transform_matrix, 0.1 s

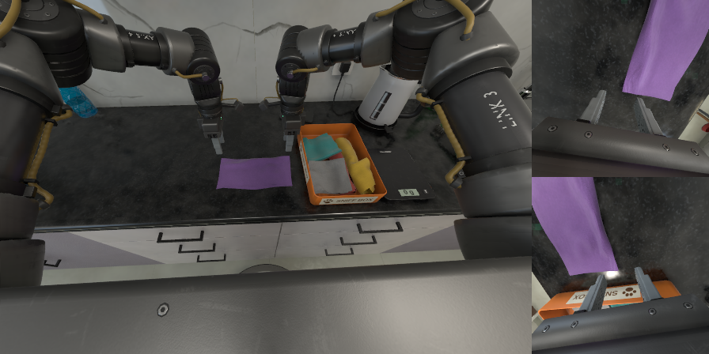R 570 -105 66, -11 0 -99, 99 0 -11, 50. L 571 135 65, -11 0 -99, -99 0 11, 50. Base. Head -3 56. Camera 120 -3 522, 56 -3 -83, -5 -100 0
right matrix: 0.004 0.994 -0.112 0.570 1.000 -0.004 -0.001 -0.105 -0.001 -0.112 -0.994 0.066; gripper: 0.050
left matrix: -0.001 -0.994 -0.114 0.571 -1.000 0.001 -0.001 0.135 0.001 0.114 -0.994 0.065; gripper: 0.050
base: 0.000 0.000 0.000
head: -0.054 0.979

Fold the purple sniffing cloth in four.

right matrix: 0.005 0.995 -0.104 0.571 1.000 -0.004 0.002 -0.105 0.001 -0.104 -0.995 0.070
left matrix: 0.001 -0.995 -0.101 0.571 -1.000 -0.001 0.000 0.135 -0.001 0.101 -0.995 0.069
